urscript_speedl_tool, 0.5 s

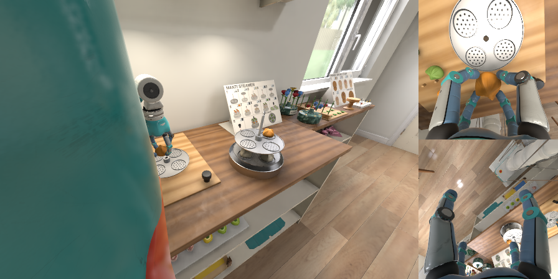R 328 -78 15, 0 100 0, -50 0 87, 126, tips 0 -73 123, 72 0 123, 0 72 123, -72 0 123. L -172 298 409, -1 100 0, 59 0 81, 43, tips 0 28 123, 29 0 123, 0 -29 123, -29 0 123. Base. Head 60 32. Camera 427, 0 53 85, 100 0 0

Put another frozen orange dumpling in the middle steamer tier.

speedl(in_tool([-0.001, 0.000, 0.000, 0.00, 0.00, 0.00]), a=5) # right
rq_move(0) # right
set_thumb([0.000, 0.000, 0.000]) # right
set_index([0.000, 0.000, 0.000]) # right
set_middle([0.000, 0.000, 0.000]) # right
set_ring([0.000, 0.000, 0.000]) # right
speedl(in_tool([-0.062, 0.204, -0.034, 0.00, -0.01, 0.69]), a=5) # left
rq_move(197) # left
set_thumb([0.000, 0.000, 0.000]) # left
set_index([0.000, 0.000, 0.000]) # left
set_middle([0.000, 0.000, 0.000]) # left
set_ring([0.000, 0.000, 0.000]) # left
set_base([0.000, 0.000, 0.000])
set_head([0.00, 0.00])
